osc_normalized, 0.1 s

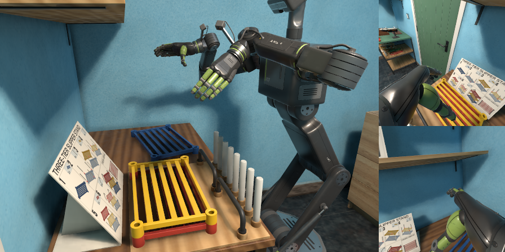R 538 -165 471, 69 40 -60, 66 -68 32, 96, tips 15 -36 106, 21 130 107, 4 130 108, -13 131 104, -31 125 83. L 511 259 424, 58 -32 -75, -47 -88 1, 96, tips 15 12 123, 21 -106 124, 4 -106 125, -13 -107 122, -28 -104 102. Base. Camera 737 1049 591, -22 -92 -34, -97 24 -2

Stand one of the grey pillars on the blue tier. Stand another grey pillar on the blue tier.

[0.000, 0.000, 0.000, 0.000, 0.000, 0.000, -1.00, 0.000, 0.000, 0.000, 0.000, 0.000, 0.000, 0.000, 0.000, 0.000, 0.000, 0.000, 0.000, 0.000, 0.000, 0.000, -0.006, -0.043, -0.037, 0.001, 0.040, -0.076, -1.00, 0.000, 0.000, 0.000, 0.000, 0.000, 0.000, 0.000, 0.000, 0.000, 0.000, 0.000, 0.000, 0.000, 0.000, 0.000, 0.000, 0.000, 0.000]
